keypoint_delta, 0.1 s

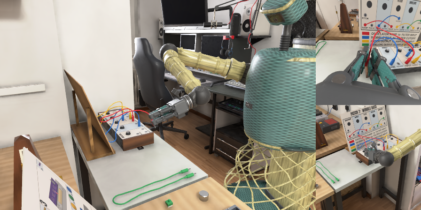R -18 350 886, -89 34 -30, -25 17 95, 10. Base. Camera 471, 0 31 95, 100 1 0

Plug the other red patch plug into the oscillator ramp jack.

R494512523495475495497470475 B500500500
